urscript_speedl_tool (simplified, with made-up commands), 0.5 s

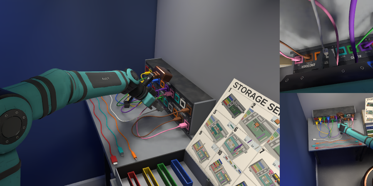R 103 575 911, 66 70 26, -36 0 93, 14. Camera 641, 1 48 88, 100 -2 0

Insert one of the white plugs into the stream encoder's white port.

speedl(in_tool([-0.013, 0.007, 0.022, 0.00, 0.00, 0.00]), a=5)
rq_move(254)
